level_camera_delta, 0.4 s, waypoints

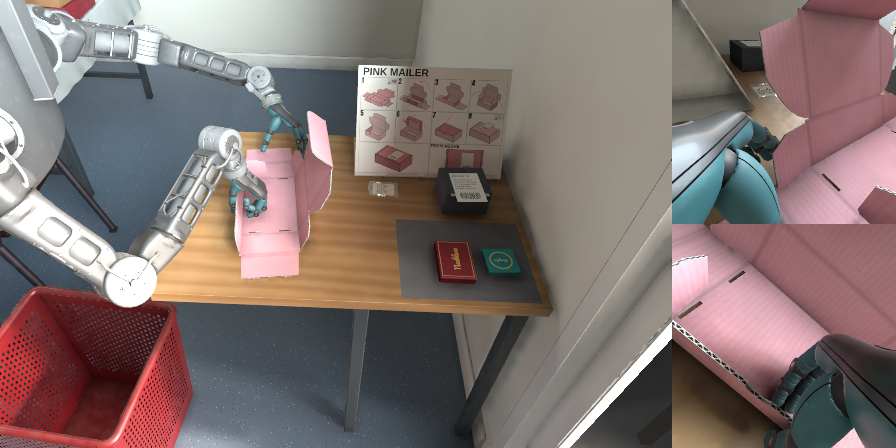R -220 840 908, -35 93 -8, 91 36 19, 23, tips 15 25 124, 23 63 124, 6 65 124, -10 41 65. L -136 821 1140, -15 77 -62, -97 1 25, 96, tips 15 12 123, 21 -106 124, 4 -107 125, -12 -107 122. Base. Camera 861, 2 70 72, 100 -2 0

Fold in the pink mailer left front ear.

R495507499499500502503t500501500i500504500m500502500r500500499 L460502478501488484500t500500500i500499500m500500500r500500500 B500500500
